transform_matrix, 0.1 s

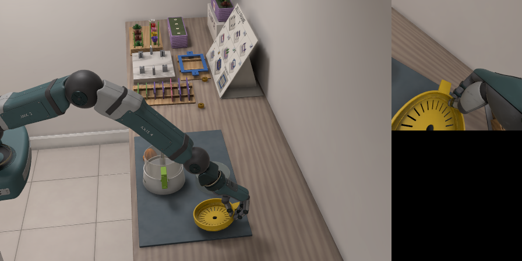R 744 -189 63, 0 0 -100, 96 -29 0, 0, tips 16 38 124, 19 51 125, 3 49 125. Base. Camera 425 -1232 1126, 16 80 -57, 98 -20 -1
matrix: 0.289 0.957 0.001 0.744 0.957 -0.289 0.001 -0.189 0.001 0.001 -1.000 0.063; gripper: 0.000; thumb: 0.016 0.038 0.124; index: 0.019 0.051 0.125; middle: 0.003 0.049 0.125
base: 0.000 0.000 0.000

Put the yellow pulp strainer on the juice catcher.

matrix: 0.267 0.964 0.002 0.737 0.964 -0.267 0.001 -0.172 0.001 0.002 -1.000 0.107; thumb: 0.018 0.060 0.115; index: 0.019 0.037 0.118; middle: 0.004 0.043 0.122
